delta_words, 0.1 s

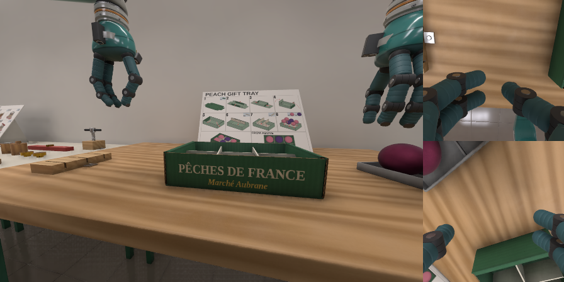R 299 -14 251, -7 99 9, -52 4 -86, 79, tips 0 -49 146, 12 48 147, -12 48 147. L -208 -55 326, 0 100 1, 98 0 -21, 15, tips 0 17 146, 12 -16 147, -12 -15 147. Base. Camera 116, 0 12 99, 100 0 0

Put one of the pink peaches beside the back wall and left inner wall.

R right 59 down 9 near 20 tipnear 2 ccw 11 tipright 3 open 1t500500500i500500500m500500499 L right 0 open 1t500500500i500500500m500500500 B500500500
